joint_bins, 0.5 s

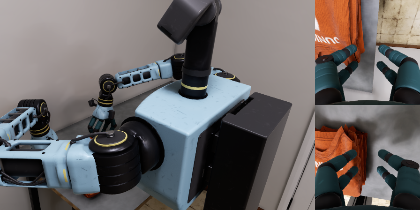R joints 88 37 -102 91 -86 68 -37, 505 -116 112, 0 18 -98, -1 -98 -18, 37, tips 19 -27 131, 19 27 131, -19 27 131, -19 -27 131. L joints 80 37 -91 90 -92 74 142, 507 115 111, 0 -17 -98, 0 98 -17, 38, tips 19 27 131, 19 -27 131, -19 -27 131, -19 27 131. Torso joints 729. Base. Camera -217 526 747, 51 -73 -45, -79 -60 8

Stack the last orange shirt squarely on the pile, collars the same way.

129 128 127 128 129 128 128 88 128 127 128 128 128 128 128 128 128 128 128 128 128 129 128 129 128 129 128 89 128 129 128 128 127 128 128 128 128 128 129 128 129 128 128 128
